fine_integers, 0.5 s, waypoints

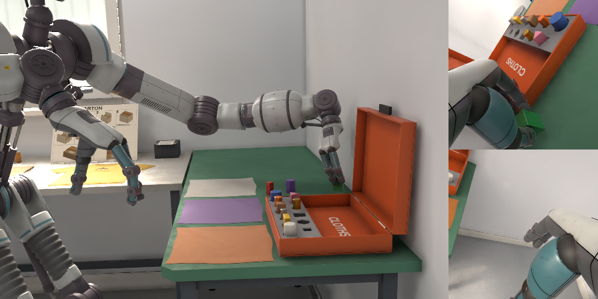R 538 -297 223, 0 0 -100, 100 1 0, 119, tips 21 -14 152, 30 130 154, 6 130 155. L 825 485 83, 27 3 -96, -13 99 -1, 25, tips 22 -33 153, 30 -78 155, 5 -79 155. Camera 1138 -1027 461, -42 89 -18, 91 42 -4
53844,-29664,22291,-22107,-22286,42,11900,2129,-1359,15191,2992,12959,15360,576,13026,15452,82528,48544,8278,-1848,28582,173,2546,2193,-3279,15329,3015,-7847,15462,535,-7883,15490

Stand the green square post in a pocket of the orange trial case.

53797,-29726,22293,-22223,-22201,-1,11900,2124,-1353,15192,2996,12954,15362,572,13022,15453,79219,43743,13278,-5580,28129,693,1045,2270,-4304,15072,2990,-7180,15269,553,-7561,15318
